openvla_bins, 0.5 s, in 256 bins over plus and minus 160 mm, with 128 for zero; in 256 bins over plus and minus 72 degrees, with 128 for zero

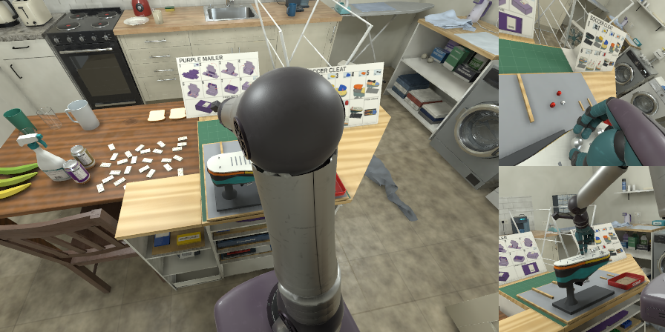R 28 -59 763, 0 66 75, 68 -55 49, 21, tips 15 29 124, 24 65 125, 6 65 125, -10 41 65, -22 39 58. Base. Camera 770, 0 -65 -76

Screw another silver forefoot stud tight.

128 129 128 127 89 84 55 128 128 128 128 128 128 128 128 128 128 127 129 128 128 128 128 128 128
